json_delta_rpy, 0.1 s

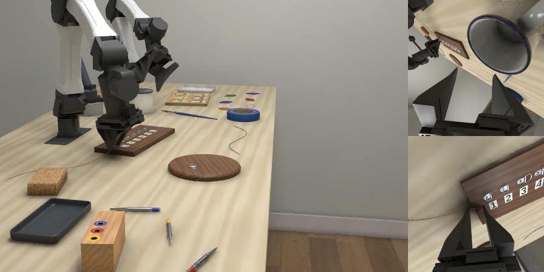R 254 -454 29, 15 17 -97, 32 92 21, 29. L 215 37 109, 33 -73 -60, 52 67 -52, 75. Camera 753 -1812 432, -18 95 -26, 98 19 1

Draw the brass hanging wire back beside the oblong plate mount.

{"right": {"position": {"x": -0.1, "y": 0.1, "z": 2.9}}}
